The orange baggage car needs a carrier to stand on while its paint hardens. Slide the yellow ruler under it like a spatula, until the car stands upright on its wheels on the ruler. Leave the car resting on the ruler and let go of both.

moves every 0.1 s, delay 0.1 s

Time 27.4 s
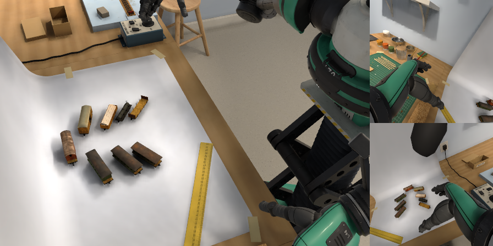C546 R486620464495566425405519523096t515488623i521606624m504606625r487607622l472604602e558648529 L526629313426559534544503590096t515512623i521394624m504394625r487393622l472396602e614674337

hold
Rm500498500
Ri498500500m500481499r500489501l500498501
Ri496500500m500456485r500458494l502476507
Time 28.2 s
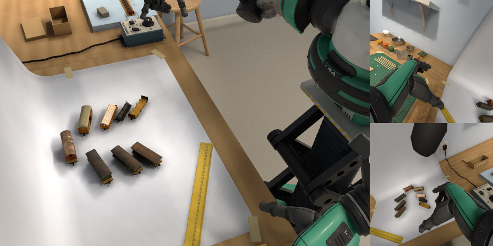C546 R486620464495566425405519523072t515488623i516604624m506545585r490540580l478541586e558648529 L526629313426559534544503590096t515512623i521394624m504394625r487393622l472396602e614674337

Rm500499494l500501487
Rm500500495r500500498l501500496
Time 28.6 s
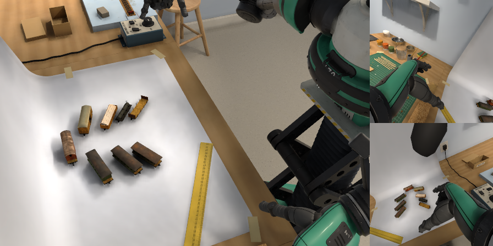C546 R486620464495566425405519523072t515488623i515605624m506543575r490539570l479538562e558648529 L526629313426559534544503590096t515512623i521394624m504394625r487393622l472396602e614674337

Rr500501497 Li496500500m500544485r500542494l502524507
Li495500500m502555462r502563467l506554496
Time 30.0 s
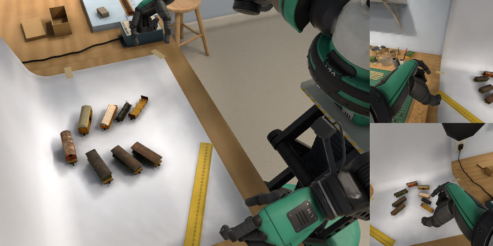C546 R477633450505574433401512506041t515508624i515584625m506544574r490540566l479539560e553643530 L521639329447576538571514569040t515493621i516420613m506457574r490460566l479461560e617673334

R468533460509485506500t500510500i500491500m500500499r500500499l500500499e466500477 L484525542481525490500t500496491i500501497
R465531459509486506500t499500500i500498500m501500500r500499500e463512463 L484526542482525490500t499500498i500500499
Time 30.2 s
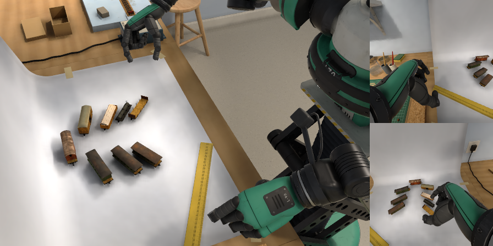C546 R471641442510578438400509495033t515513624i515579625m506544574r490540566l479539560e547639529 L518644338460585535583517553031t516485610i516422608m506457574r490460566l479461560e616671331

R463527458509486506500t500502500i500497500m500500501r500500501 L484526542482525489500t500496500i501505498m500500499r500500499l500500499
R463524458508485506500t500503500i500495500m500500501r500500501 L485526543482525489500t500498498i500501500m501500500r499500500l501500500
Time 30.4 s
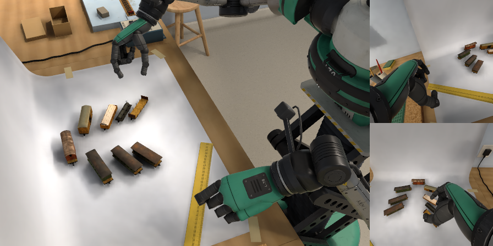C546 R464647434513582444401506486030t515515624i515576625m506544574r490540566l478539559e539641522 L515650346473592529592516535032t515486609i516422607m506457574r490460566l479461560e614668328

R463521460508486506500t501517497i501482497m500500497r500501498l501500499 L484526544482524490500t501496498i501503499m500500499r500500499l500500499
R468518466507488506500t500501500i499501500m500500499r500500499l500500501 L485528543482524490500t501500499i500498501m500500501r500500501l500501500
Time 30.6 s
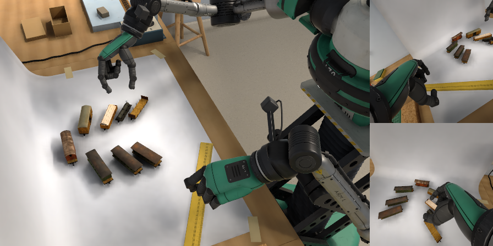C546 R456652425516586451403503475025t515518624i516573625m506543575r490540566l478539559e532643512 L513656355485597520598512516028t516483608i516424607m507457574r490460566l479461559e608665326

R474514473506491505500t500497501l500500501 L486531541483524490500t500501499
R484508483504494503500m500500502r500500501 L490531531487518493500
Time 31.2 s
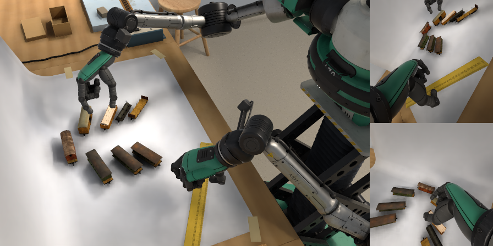C546 R447658416517590460407501464026t515519624i515575625m506543574r490540566l478539560e523643496 L508672370500600500599500485029t516483607i516423608m506457575r490460567l478461559e597663328

hold
hold
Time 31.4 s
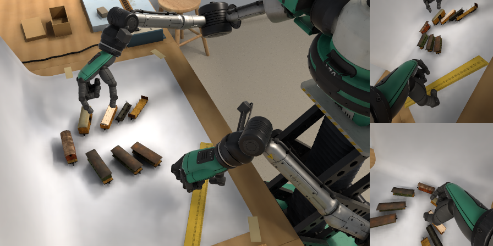C546 R447658416516590459407501464026t515519624i515575625m506543574r490540566l478539560e523643496 L508673370500600500599500485029t516483607i516423608m506457575r490460567l478461559e598664328

hold
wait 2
L502510500500501500500
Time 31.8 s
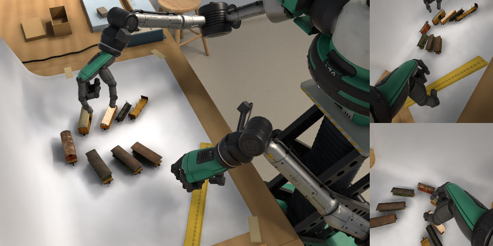C546 R447658416516590459407501464026t515519624i515575625m506543574r490540566l478539560e523643496 L508673370500600500599500485029t516483607i516423608m506457575r490460567l478461559e598664328

L503519499500502500500
L504523499
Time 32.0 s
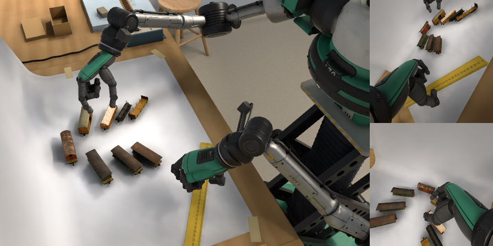C546 R447658416516590459407501464026t515519624i515575625m506543574r490540566l478539560e523643496 L508674370500600500599500485029t516483607i516423608m506457575r490460567l478461559e599664328

L503519499500501500500
L502515500
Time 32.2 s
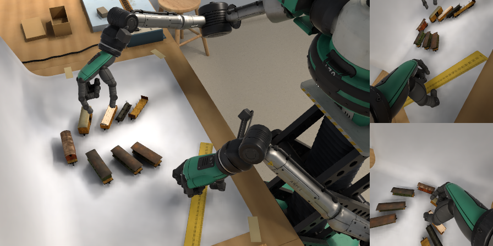C546 R447658416516590459407501464026t515519624i515575625m506543574r490540566l478539560e523643496 L509679370500600500599500483029t516483607i516423608m506457575r490460567l478461559e601665328

L500511500
hold
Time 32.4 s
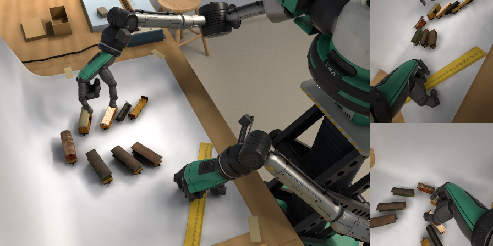C546 R447658416516590459407501464026t515519624i515575625m506543574r490540566l478539560e523643496 L509683370500600500599500483029t516483607i516423607m506457575r490460567l478461559e603666328

hold
L500506500
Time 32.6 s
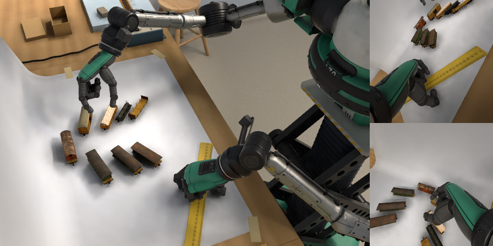C546 R447657416516590459407500464026t515519624i515575625m506543574r490540566l478539560e523643496 L509683370499600500599500483028t516483607i516423607m506457575r490460567l478461559e603666328

Li499499501
Lt501498500i500502501
Lt501495500i500504501
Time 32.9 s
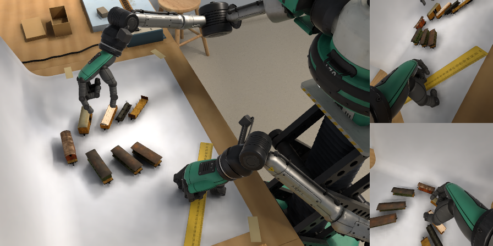C546 R447657416516590459407501464026t515519624i515575625m506543574r490540566l478539560e523643496 L509683370500600500599500483028t515483607i516423607m506457575r490460567l478461559e603666328

hold
L501506500t501495500i501505501
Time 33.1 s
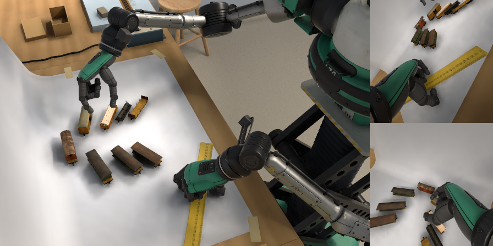C546 R447658416516590459407501464026t515519624i515575625m506543574r490540566l478539560e523643496 L509683370499600500599501483025t516481606i516424607m506457575r490460567l478461559e603666328

hold
Li500504501
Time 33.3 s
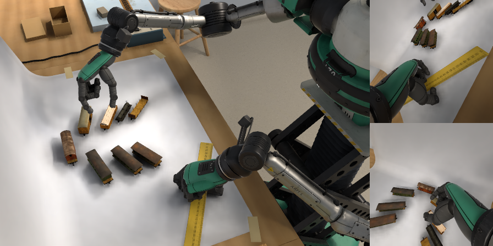C546 R447658416516590459407501464026t515519624i515575625m506543574r490540566l478539560e523643496 L509683370499600500599501483022t516479606i517427607m506457575r490460567l478461559e603666328

Li500504501
Li500504501
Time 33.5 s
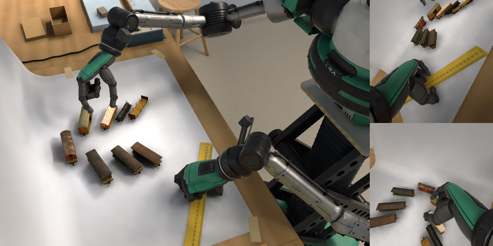C546 R447657416516590459407501464026t515519624i515575625m506543574r490540566l478539560e523643496 L509683370499600500599501483020t516478606i517428607m506457575r490460567l478461559e603666328

Lt501497500i501504501
Lt501496500i500504501
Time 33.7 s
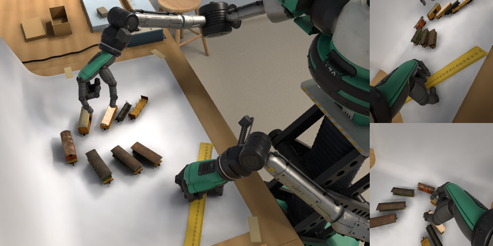C546 R447657416516590459407501464026t515519624i515575625m506543574r490540566l478539560e523643496 L509683370499600500599501483019t516477606i517431606m506457575r490460567l478461559e603666328

Li500504501
Lt500499500i500501500m500500499r500500499l501499500
Lt500497499i500503499m500500497r500500497l501499498
hold
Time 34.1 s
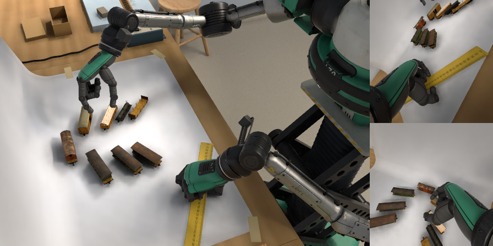C546 R447657416516590459407501464026t515519624i515575625m506543574r490540566l478539560e523643496 L509683370499600500599501483018t516477606i517432607m506457575r490460566l479461559e603666328

Li500503500m500500497r500500497l500500497
Lm500500497r500500497
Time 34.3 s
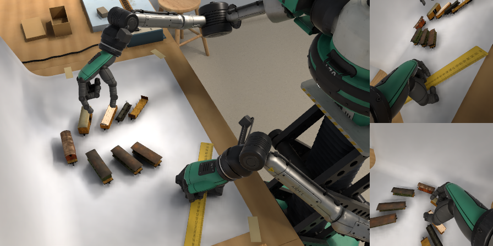C546 R447657416516590459407501464026t515519624i515575625m506543574r490540566l478539560e523643496 L509683370500600500599500483017t516476606i517431606m506456572r490460564l479461558e603666328

Lm500500497r500500497l500500498
Lm500500497r500500497l501499498
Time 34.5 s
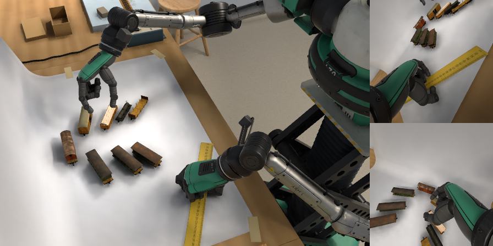C546 R447657416516590459407501464026t515519624i515575625m506543574r490540566l478539560e523643496 L509683370500600500599500483017t516476606i517431606m506456571r490460563l479461556e603666328

hold
L500504500m500500497r500499497l500499498
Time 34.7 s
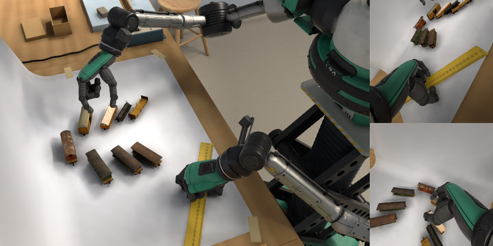C546 R447657416516590459407501464026t515519624i515575625m506543574r490540566l478539560e523643496 L509683370500600500598500483017t516476606i517431606m506456568r490460560l479460555e603666328

L500499500
L500493500
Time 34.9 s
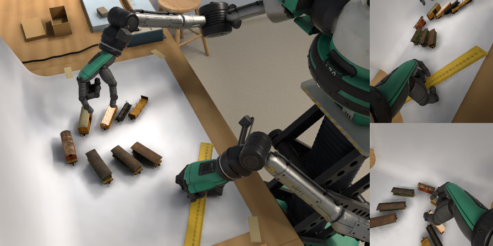C546 R447657416516590459407501464026t515519624i515575625m506543574r490540566l478539560e523643496 L509683370500600500598500483017t516476606i517431606m506456567r490459559l479459553e603666328

L500483500m500499498r500499499l500499499
L500474500t501497499i501505498
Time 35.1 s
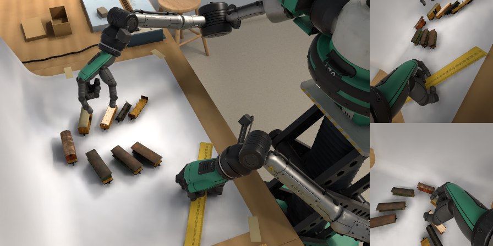C546 R447658416516590459407501464026t515519624i515575625m506543574r490540566l478539560e523643496 L509681370500600500599500483017t516476606i517431607m506456566r490459558l478459553e603666328

L500466500
L499462500t500497499
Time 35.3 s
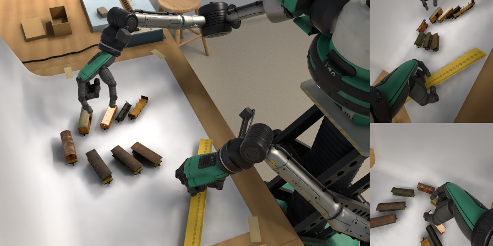C546 R447657416516590459407501464026t515519624i515575625m506543574r490540566l478539560e523643496 L509675370500600500599500483017t517476606i517431607m506455564r490458558l478458552e601665328

L490461497500498500500
R498500500 L479464492500495500500
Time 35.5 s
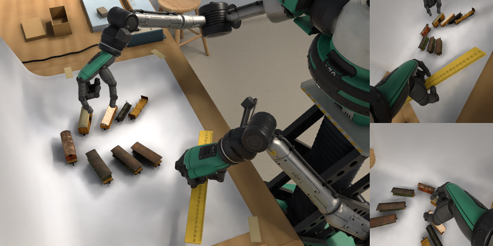C546 R447657416516590459407501464026t515519624i515575625m506543574r490540566l478539560e523643496 L509667370500600500599500483017t517476606i517431607m506455564r490458558l478458552e597663328

R492501498 L465477487500491500500
R484502496 L455491483500489500500
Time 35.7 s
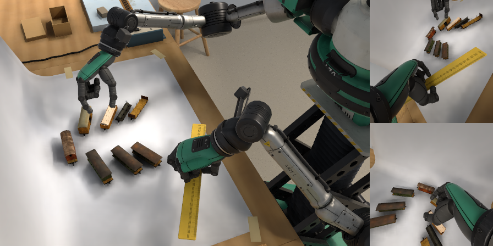C546 R446657416516590459407501464026t515518624i515575625m506543574r490540566l478539560e523643496 L503660368500600500599500488017t517476606i517431607m506455564r490458558l478458552e591660328

R475502494 L450500481500488500500
R469503492 L448502481500487501500
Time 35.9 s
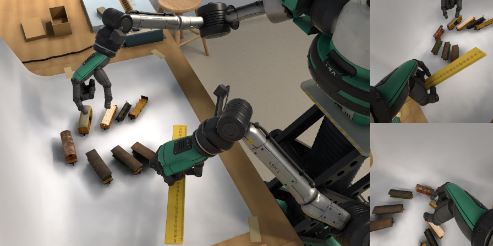C546 R442658415517590459407501464026t515518624i515575625m506543574r490540566l478539560e522642494 L494660364501600500600499496017t517476606i517431607m506455564r490458558l478458552e584657330

R466503491 L449502481500487501500
R466504491 L449502481500487501500
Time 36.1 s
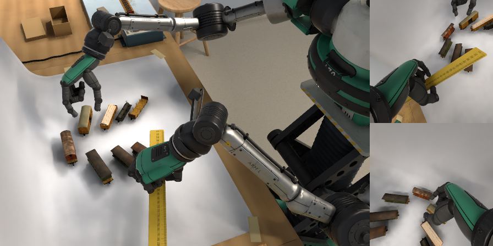C546 R436659413517590459407501463026t515518624i515575625m506543574r490540566l478539560e519640488 L483660360501600500600499505017t517476606i517431607m506455564r490458558l478458552e578653333

R470504493 L449502481500487501500e472474511
R475505494 L449502481500487501500e472468510
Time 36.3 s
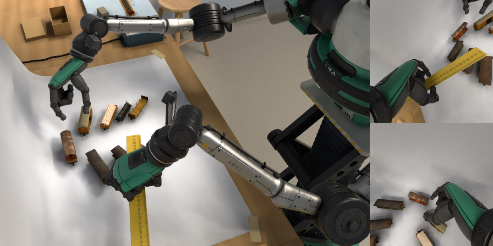C546 R429660411517590459407501463026t515518624i515575625m506543574r490540566l478539560e516636481 L472660357501600500599499514017t517476606i517431607m506455564r490458558l478458552e572649336

R484507495 L449502480500487502500e471465516
R493507496 L451501481500487502500
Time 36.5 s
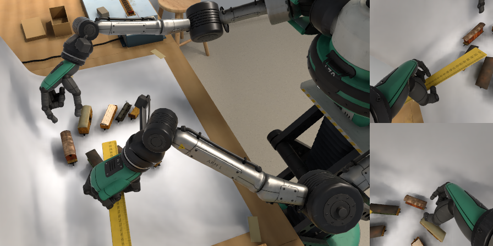C546 R424661410517590459407501463026t515518624i515575625m506543574r490540566l478539560e514633475 L462661353502600501597498522017t517476606i517431607m506455564r490458558l478458552e565642338

R498506499 L461501485500490502500
L472501490499492502500
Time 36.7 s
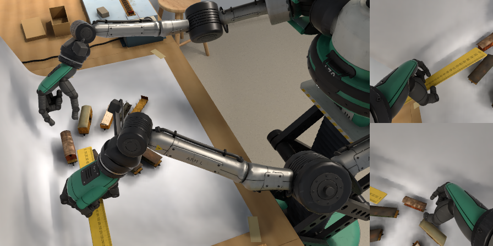C546 R423662409517590459407501464026t515518624i515575625m506543574r490540566l478539560e514631473 L452661349501600501595498530017t517476606i517431607m506455564r490458558l478458552e559634343

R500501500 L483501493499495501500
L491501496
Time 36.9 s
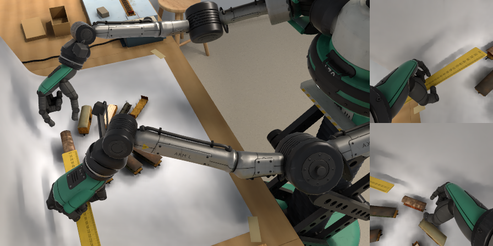C546 R423663410516590459407501464026t515518624i515575625m506543574r490540566l478539560e514631472 L447661347501600500594499535017t517476606i517431607m506455564r490458558l478458552e555627348

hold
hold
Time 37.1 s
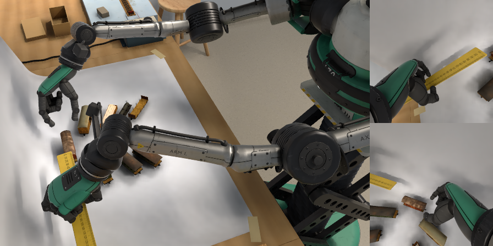C546 R423663409516590459407501464026t515518624i515575625m506543574r490540566l478539560e514631472 L446662346501600500593499535017t517475606i517432607m506455564r490458558l478458552e553623351

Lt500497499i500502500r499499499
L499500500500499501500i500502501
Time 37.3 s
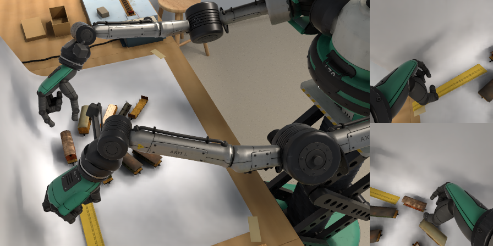C546 R423663409516590459407501464026t515518624i515575625m506543574r490540566l478539560e514631472 L446662346501600500594499535012t517473605i518436606m506455564r490458558l478458552e553623351

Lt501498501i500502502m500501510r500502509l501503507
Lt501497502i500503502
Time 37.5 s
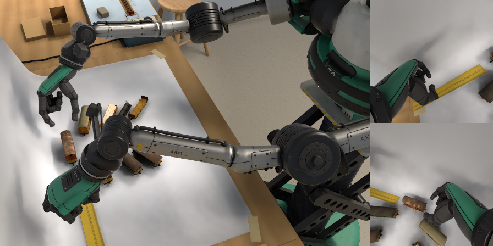C546 R423663409516590459407501464026t515518624i515575625m506543574r490540566l478539560e514631472 L445662346500600500593500536010t517471605i518437606m506456565r490458557l478458552e553624351

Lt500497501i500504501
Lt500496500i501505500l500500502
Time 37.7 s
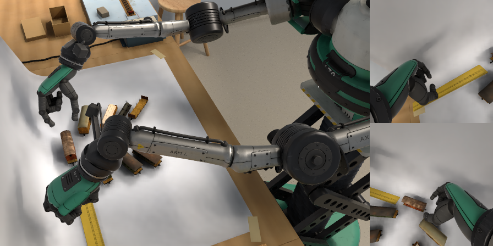C546 R423663409516590459407501464026t515518624i515575625m506543574r490540566l478539560e514631472 L445662346500600500593500536007t518470606i518438608m506457573r490460565l479461559e553624351

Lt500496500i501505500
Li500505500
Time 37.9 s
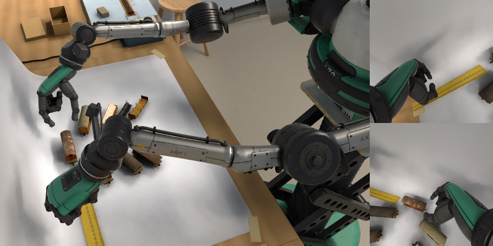C546 R423663409516590459407501464026t515518624i515575625m506543574r490540566l478539560e514631472 L445662346500600500593500536003t517467606i518441608m506457574r490460566l479461559e553624351

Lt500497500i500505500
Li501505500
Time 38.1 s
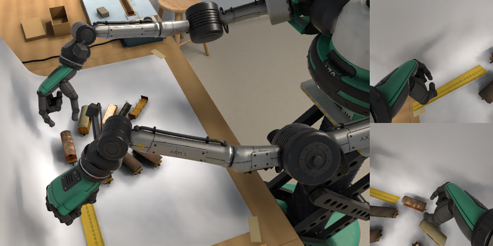C546 R423663409516590459407501464026t515518624i515575625m506543574r490540566l478539560e514631472 L445662346500600500593500536000t518465607i519444608m506456574r490460566l479461560e553624351

Lt500497500i501504500
Lt500501500i499494500
